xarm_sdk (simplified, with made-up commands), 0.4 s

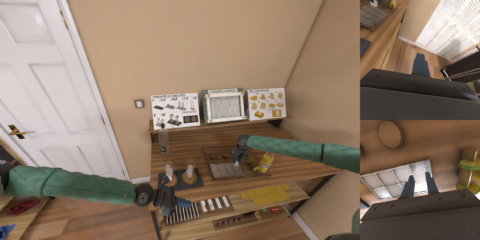R 655 -581 61, 0 0 -100, -15 -99 0, 28. L 406 -124 192, -23 -91 -35, -94 12 31, 0. Base. Camera 151 -26 802, 83 -19 -52, -22 -97 0
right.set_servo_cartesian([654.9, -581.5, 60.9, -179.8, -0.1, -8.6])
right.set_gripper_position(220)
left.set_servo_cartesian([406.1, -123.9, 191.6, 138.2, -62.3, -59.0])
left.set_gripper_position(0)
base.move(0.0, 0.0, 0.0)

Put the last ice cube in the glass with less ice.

right.set_servo_cartesian([651.1, -507.7, 112.7, -179.8, -0.1, -8.6])
right.set_gripper_position(143)
left.set_servo_cartesian([405.1, -123.1, 192.1, 138.2, -62.4, -59.0])
left.set_gripper_position(2)
